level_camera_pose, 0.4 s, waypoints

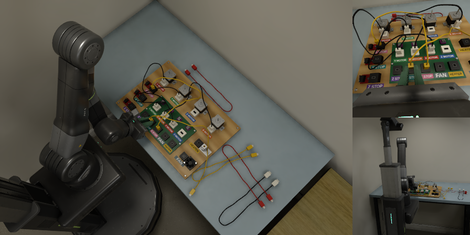R -201 1181 454, 50 74 45, 66 0 -75, 13. Base. Camera 1237, -7 93 37, 100 7 0
R450795364550574545566500425013 B500500500

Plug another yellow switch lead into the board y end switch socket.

R450798364551574545566500425000
